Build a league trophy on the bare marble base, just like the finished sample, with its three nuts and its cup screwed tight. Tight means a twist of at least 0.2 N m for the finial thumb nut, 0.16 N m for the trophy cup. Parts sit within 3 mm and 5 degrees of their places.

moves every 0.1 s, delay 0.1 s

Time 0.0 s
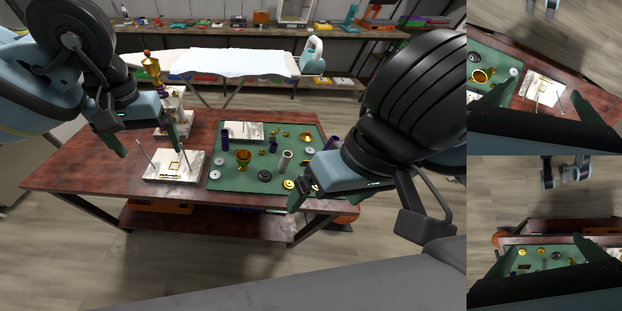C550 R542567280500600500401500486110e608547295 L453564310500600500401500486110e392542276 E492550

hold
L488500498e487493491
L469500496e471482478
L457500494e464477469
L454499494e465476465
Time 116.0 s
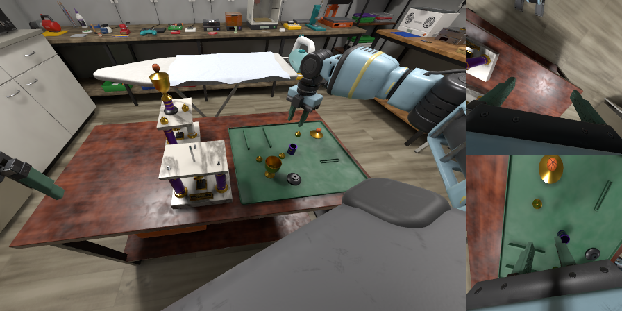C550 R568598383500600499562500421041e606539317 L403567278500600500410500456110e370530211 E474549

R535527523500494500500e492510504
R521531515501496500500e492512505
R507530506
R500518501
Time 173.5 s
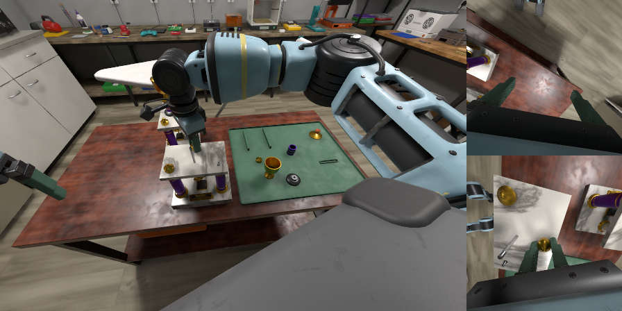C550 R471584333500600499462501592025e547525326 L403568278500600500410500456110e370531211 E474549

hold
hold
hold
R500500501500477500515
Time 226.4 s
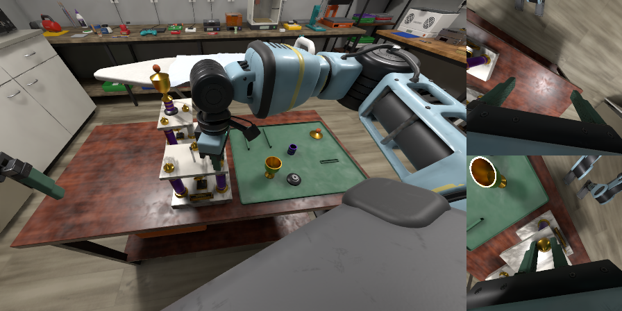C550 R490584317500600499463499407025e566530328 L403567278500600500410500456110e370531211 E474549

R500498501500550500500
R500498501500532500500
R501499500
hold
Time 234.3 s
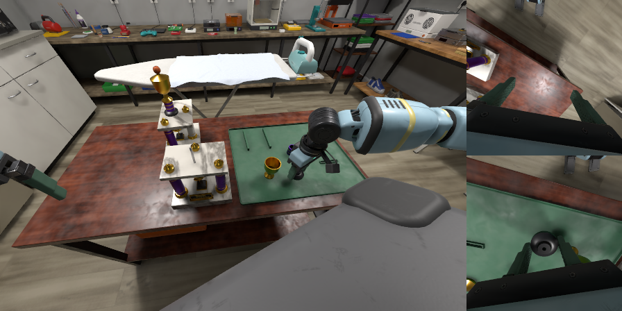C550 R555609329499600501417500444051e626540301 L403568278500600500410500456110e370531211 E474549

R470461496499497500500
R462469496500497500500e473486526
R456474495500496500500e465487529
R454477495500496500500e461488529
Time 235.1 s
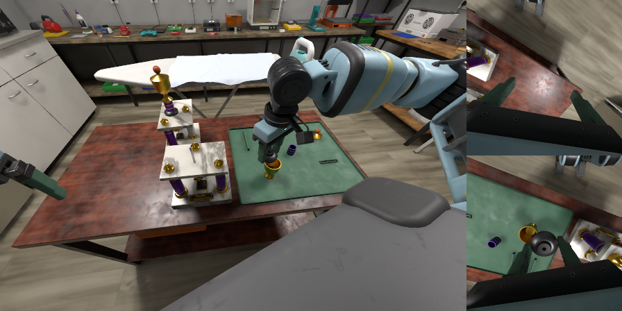C550 R521583325500600500424500435051e595529322 L403568278500600500410500456110e370531211 E474549

R454479494500496500500
R453479494500496500500e453483510
R453479495500496500500
R454479495500496500500
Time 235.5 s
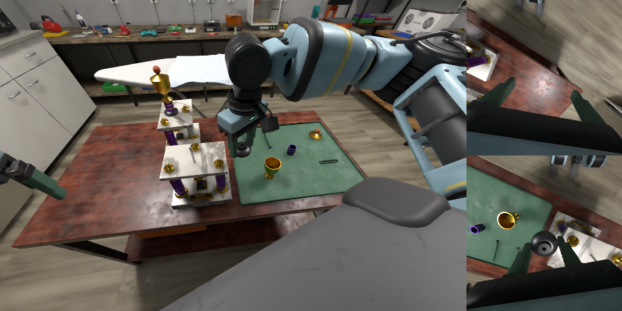C550 R501574322500600500429500430051e574523326 L403568278500600500410500456110e370531211 E474549

R454479495500496500500
R453478494500495501500
R458481495500496501500
R467485496500497500500e467490494
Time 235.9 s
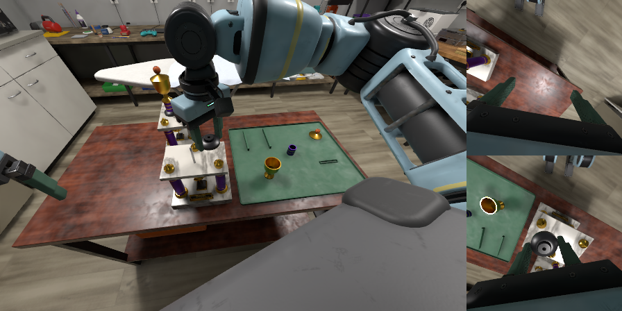C550 R480564320500600500434500425051e554518326 L403568278500600500410500456110e370531211 E474549

R479490497e477490494
R491495499
hold
hold
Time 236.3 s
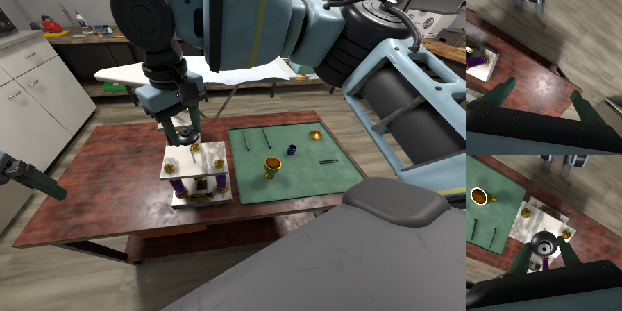C550 R473561319501600500435500424051e548515324 L403568278500600500410500456110e370531211 E474549

hold
hold
R500510500500499501500
R500520500
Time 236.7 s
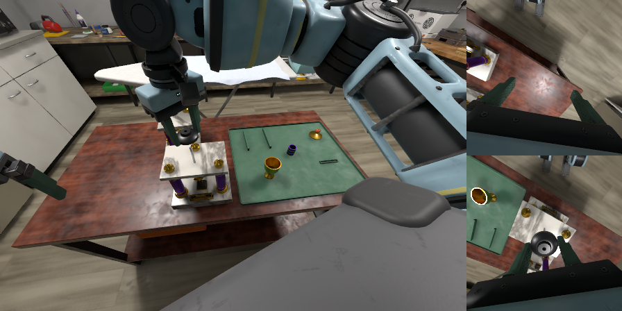C550 R473562319500600500435500424051e549516325 L403568278500600500410500456110e370531211 E474549

R500522501500500501500
R500518501
R499518500
R500521500
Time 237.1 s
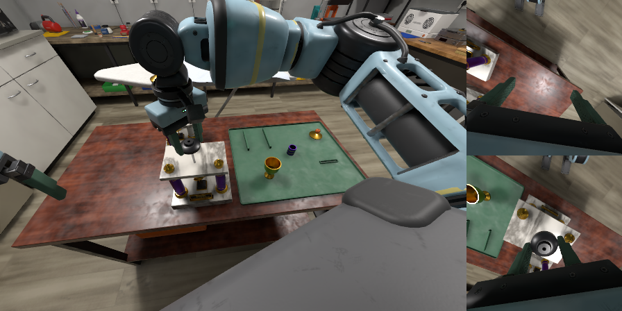C550 R473571319499600500435499424051e549521326 L403568278500600500410500456110e370531211 E474549

R500528500
R500533500e500515502
R500527500e501512502
R500517500e500508501
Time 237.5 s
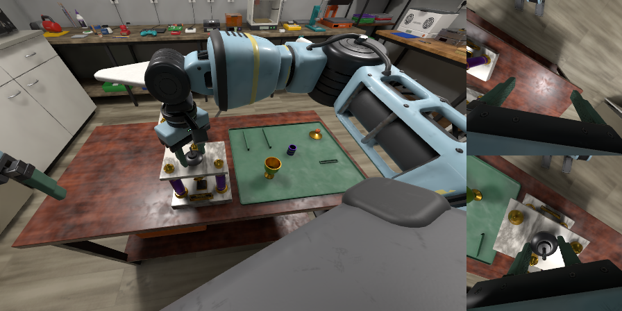C550 R473583319499600500435499424051e550527327 L403567278500600500410500456110e370531211 E474549

R500508500e499502500
Re501499500
hold
hold
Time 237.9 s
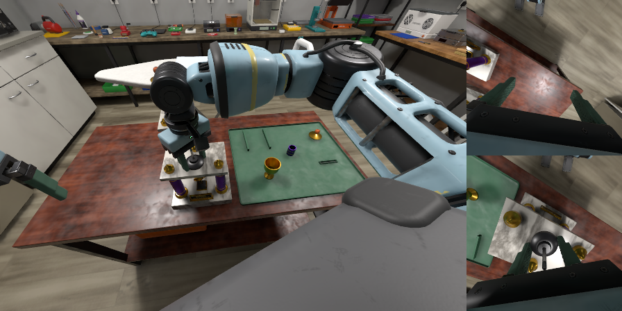C550 R473585319499600500435499424051e549528327 L403568278500600500410500456110e370531211 E474549

R500501500500500500514
hold
R500501500
hold
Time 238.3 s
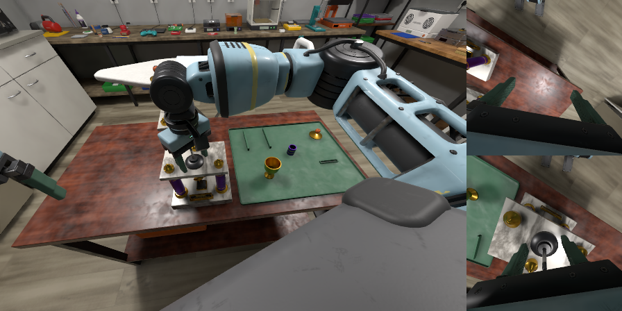C550 R473585319499600500435499424065e549528327 L403568278500600500410500456110e370531211 E474549

R500498500
R500487500
R500473500
R503460502
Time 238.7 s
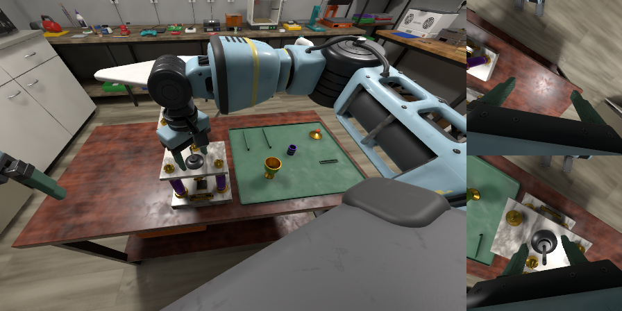C550 R473580319499600500435499424065e550525326 L403568278500600500410500456110e370531211 E474549

R509455504500499500482
R523468511500497500500e522486500
R537488518499495499500e535494502
R544506522499495499500
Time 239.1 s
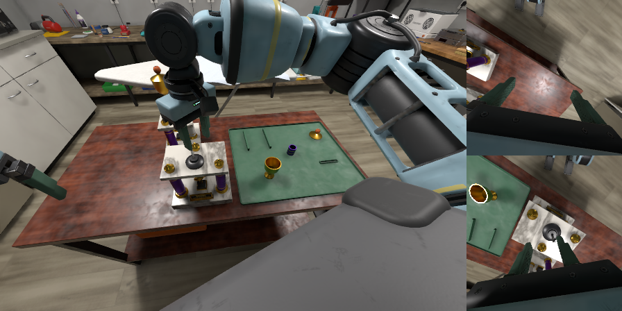C549 R482567324499600500438499421047e559520327 L403568278500600500410500456110e370531212 E474549

R545517522500495500500
R544522521500494500500
R543522521500494499500
R543522521500495499500e540512494
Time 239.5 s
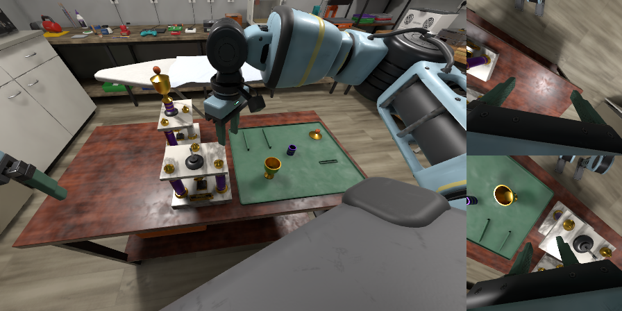C550 R501575334499600499445499416047e578527327 L403568278500600500410500456110e370531211 E474549

R544522522500495500500e539509492
R544521522500495500500
R544521521500495499500
R543521521501494499500
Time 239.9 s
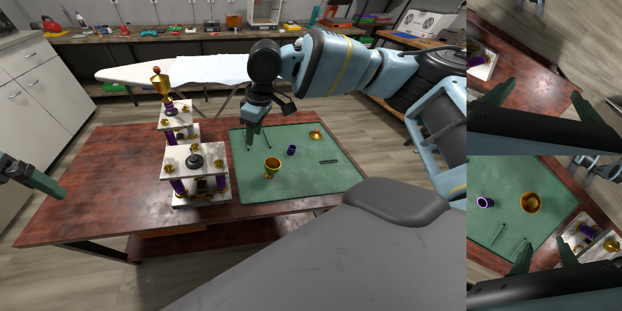C550 R521584343500600499452499412047e594532322 L403568278500600500410500456110e370531211 E474549

R543522521500494500500
R544522521500495500500
R544521522501495499500
R544521521500495499500e521505487
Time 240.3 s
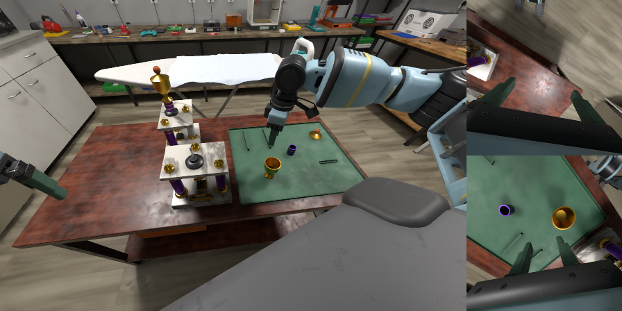C550 R540594352500600500460500408047e607537316 L403568278500600500410500456110e370531211 E474549

R544522521500495500500e521504486
R544521521501495500500e517505488
R541521520500495499500
R528523514500496500500
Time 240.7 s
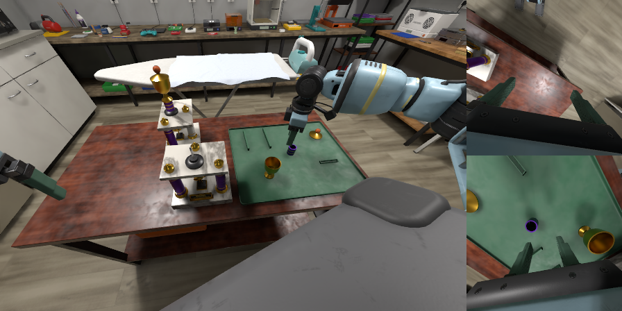C550 R558603362500600499467499406047e615539311 L403568278500600500410500456110e370531211 E474549

R515525507
R506515502
R501505500
hold
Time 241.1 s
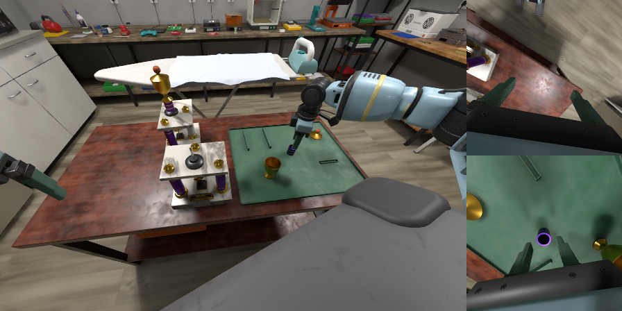C550 R563610363500600499469499405047e616541310 L403568278500600500410500456110e370531211 E474549

hold
R499512501
R499524502501499499500
R499528501
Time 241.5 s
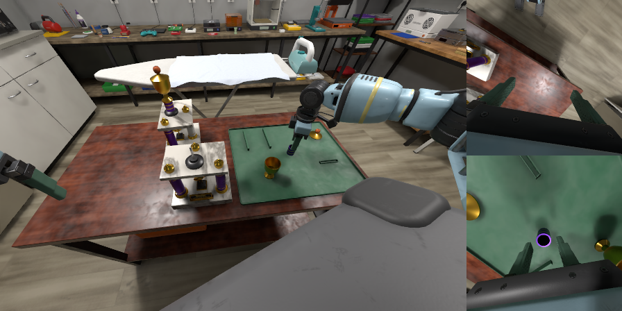C550 R562615364500600500469500405047e615543311 L403568278500600500410500456110e370531211 E474549

R500524500
R500514500
R500504500
R500500500
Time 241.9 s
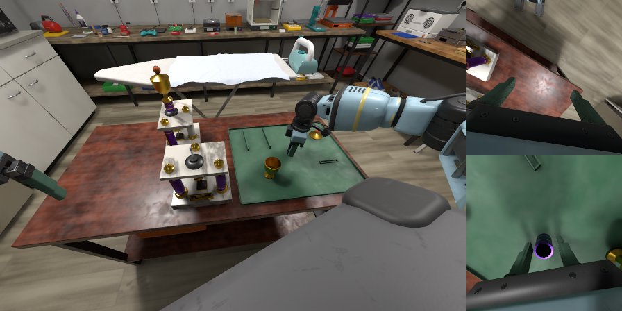C550 R562622364501600500469501405047e614545312 L403568278500600500410500456110e370531211 E474549

hold
R500500500500500500480
hold
R500500500
hold
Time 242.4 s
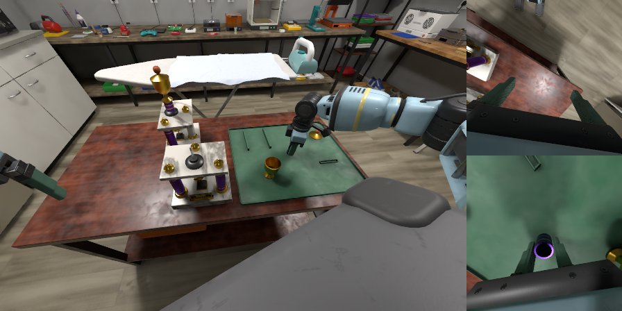C550 R562622364501600500469501405031e614545312 L403568278500600500410500456110e370531211 E474549

R500498500
R498487499500499500495
R493475497500498500500
R478470490500492500500e497488503
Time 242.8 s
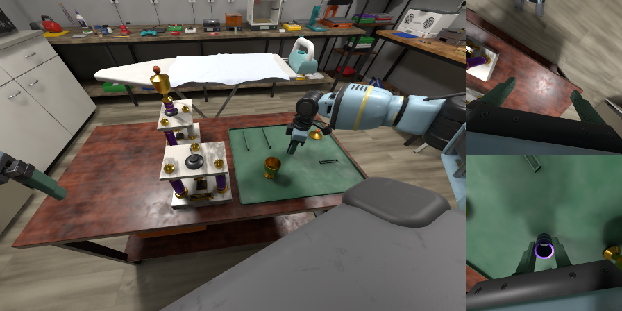C550 R561616363501600501471501404031e614543311 L403568278500600500410500456110e370531211 E474549

R464471482499487500500
R457472479499485500500
R457473479500484500500
R457473480500484500500
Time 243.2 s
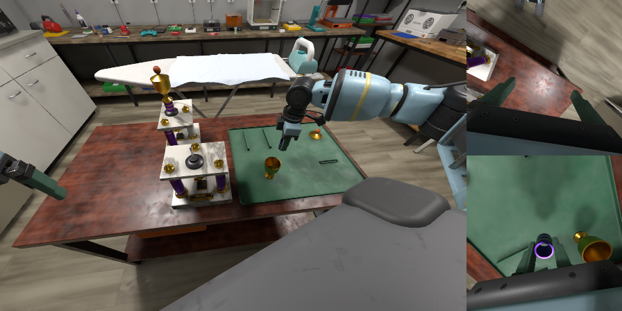C550 R544604355500600501493501400031e609539315 L403568278500600500410500456110e370531211 E474549

R457473479499484500500e477489514
R457473479499484500500e474486514
R457473479500484500500
R457472479500484501500
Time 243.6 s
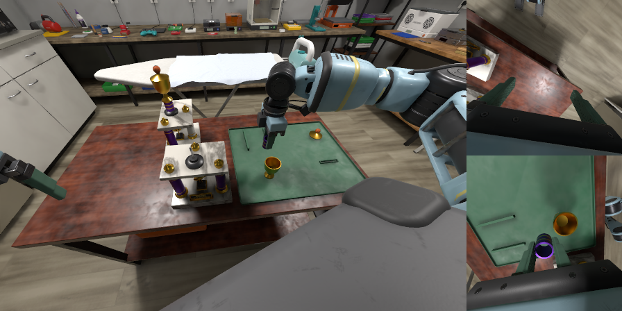C550 R525592346500600501517501401031e598535321 L403568278500600500410500456110e370531211 E474549

R458474479499484500500
R457473479500484500500
R456473479500484501500e462484510
R457473479500484501500e461484507
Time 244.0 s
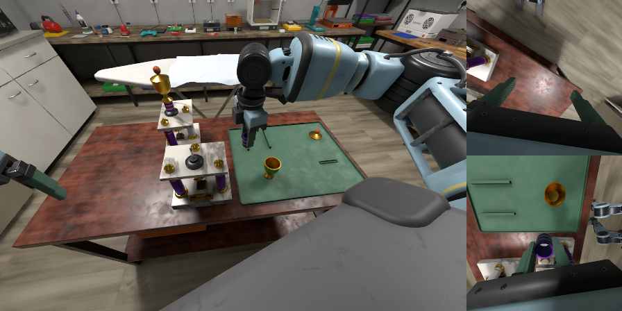C550 R506580336500600500541500409031e582529326 L403568278500600500410500456110e370531211 E474549

R458472479500484500500e459485505
R458473479499484500500e459483502
R457473479499484500500
R457473479500484500500
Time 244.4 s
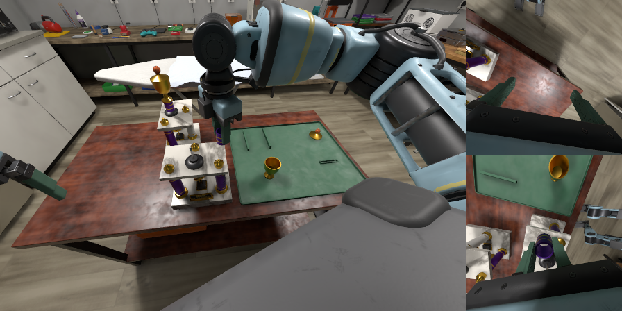C550 R488567327501600499562499421031e564521327 L403567278500600499410500456110e370531211 E474549

R459475479501485501500
R468490484500488501500
R478503490500492501500
R489506495500496500500
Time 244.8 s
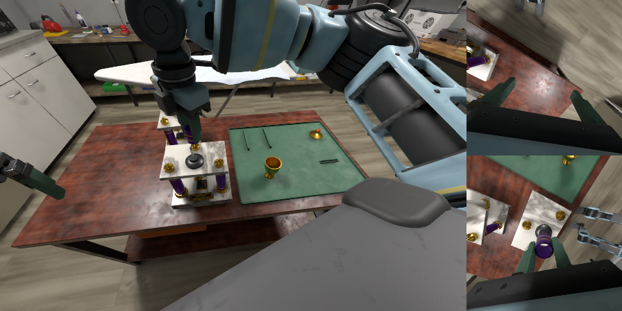C550 R474562320500600500575500434031e549519325 L403567278500600500410500456110e370531211 E474549

hold
hold
R501501500
R500503500
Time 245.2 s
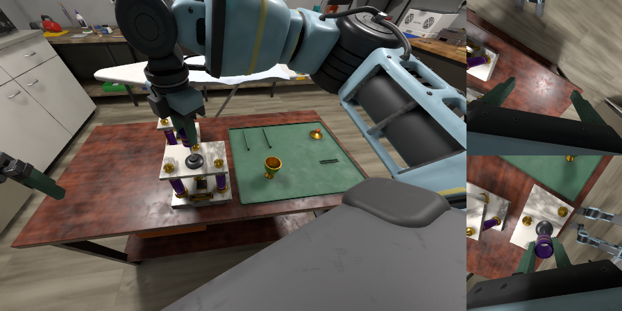C550 R473563319500600500576500435031e548519325 L403567278500600500410500456110e370531211 E474549

R500512500
R500522500e501507502
R500528500
R500529500
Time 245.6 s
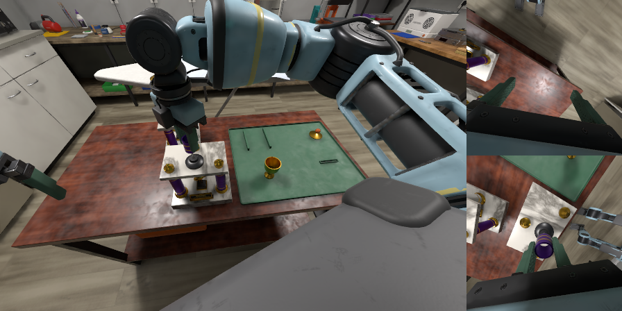C550 R472572319500600500576500435031e549523326 L403568278500600500410500456110e370531211 E474549

R501525500
R500516500
R500508500
hold
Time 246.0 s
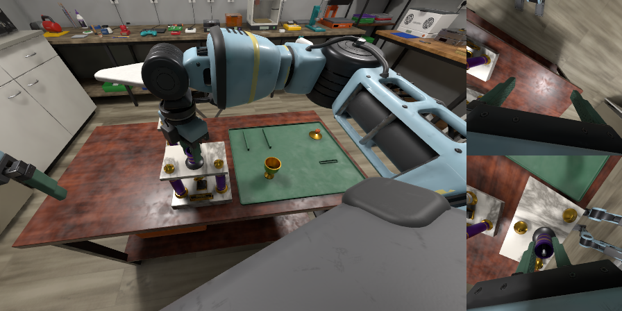C550 R473579319500600500576500435031e549527327 L403568278500600500410500456110e370531211 E474549

hold
R500501500500500500516
hold
hold
hold
